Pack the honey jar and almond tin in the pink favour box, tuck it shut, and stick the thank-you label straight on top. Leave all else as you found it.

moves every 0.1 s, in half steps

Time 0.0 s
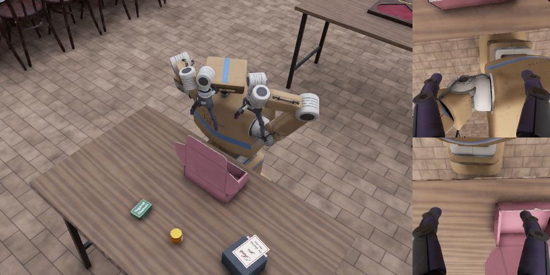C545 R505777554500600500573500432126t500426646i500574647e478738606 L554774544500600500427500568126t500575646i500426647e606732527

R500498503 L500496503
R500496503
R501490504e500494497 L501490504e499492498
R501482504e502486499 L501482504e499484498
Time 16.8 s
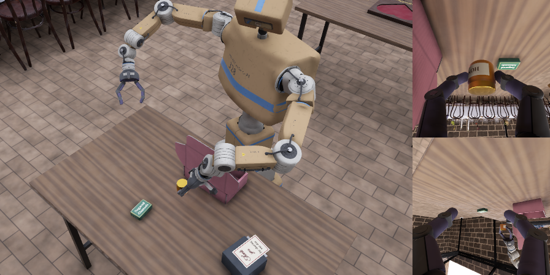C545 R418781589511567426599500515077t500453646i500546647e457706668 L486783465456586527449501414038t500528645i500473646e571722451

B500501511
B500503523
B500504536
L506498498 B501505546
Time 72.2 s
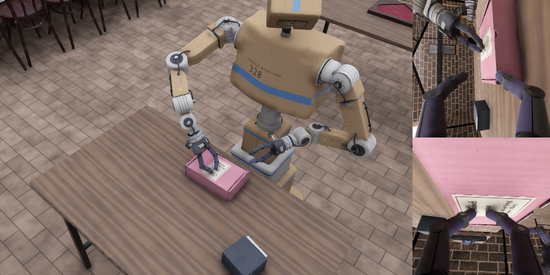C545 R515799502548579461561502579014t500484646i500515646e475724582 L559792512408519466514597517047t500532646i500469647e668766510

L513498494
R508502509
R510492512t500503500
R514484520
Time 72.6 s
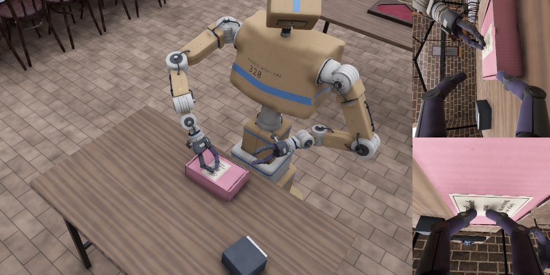C545 R516799503548579462561501579012t500486646i500515646e475724582 L560792511407518467513598516049t500533646i500467647e670764509

R520482530t500501500
R527490540t500499500
R529500538t500498500
R521510529
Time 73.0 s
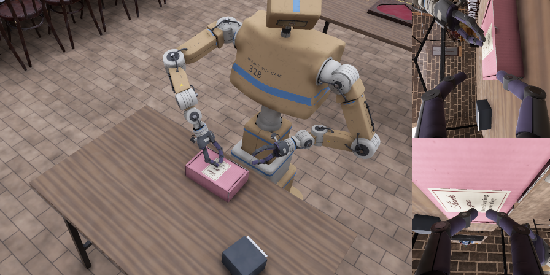C545 R521797510548579462561501579012t500486646i500515646e471724587 L560792512407518467513598516049t500533646i500467647e670764509

R513518515 L501498502
R504518507
R500508503
hold
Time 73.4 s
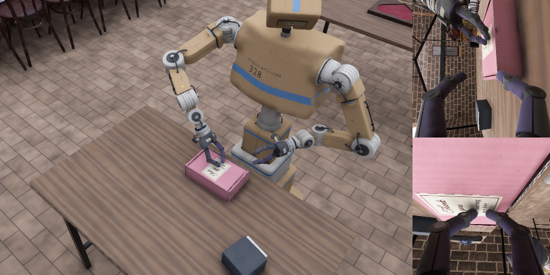C545 R523800511548579461561501579012t500486645i500515646e471726588 L560792511407518467513598516049t500533646i500467647e670764509

hold
R503486510
R504466515t500495501i500503500
R492444519 L500496503
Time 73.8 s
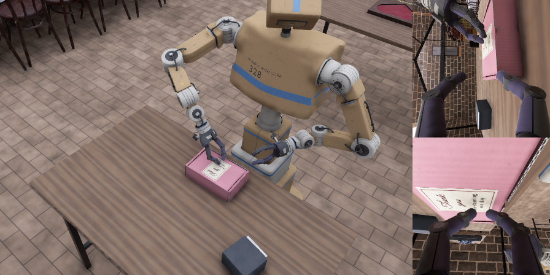C545 R523795513548579462561501579016t500483646i500516646e470725589 L560792511407518467513598516049t500533646i500467647e670764509

R476438527t500494500i500506500e473458524
R454434538t500493500i500508500
R437430543t500495500i500505500
R430432544t500490500i500510500
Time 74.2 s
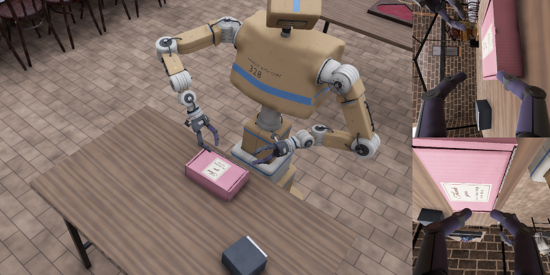C545 R512782521548579461561501579030t500476646i500523647e463715598 L560792512407518467513598516049t500533646i500467647e670764509

R438438541t500495500i500505500
R451450532t500492500i500509500
R468466524
R485482513
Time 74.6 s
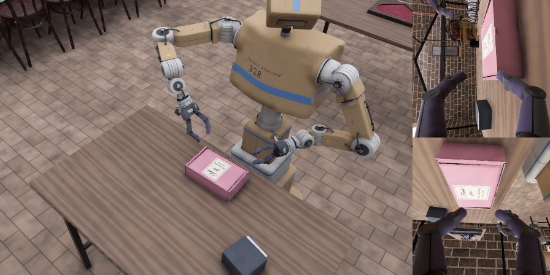C545 R503773527548579462561501579048t500467646i500532647e459709607 L560792512407518467513598516049t500533646i500467647e670764509

R495492504
hold
hold
hold
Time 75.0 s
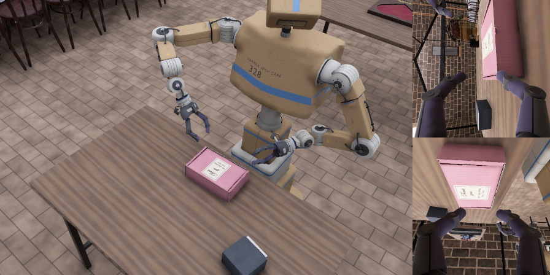C545 R503773527548579462561501579050t500467646i500533647e459709607 L560792512407518467513598516049t500533646i500467647e670764509

hold
hold
hold
hold
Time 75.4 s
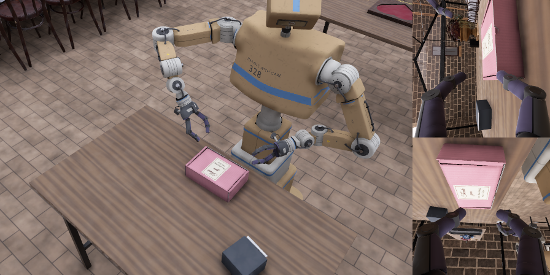C545 R503773527548579462561501579050t500467646i500533647e459709607 L560792512407518467513598516049t500533646i500467647e670764509

hold
hold
hold
hold
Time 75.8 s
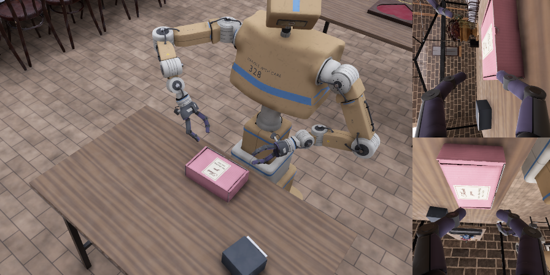C545 R503773527548579462561501579050t500467646i500533647e459709607 L560792512407518467513598516049t500533646i500467647e670764509

done
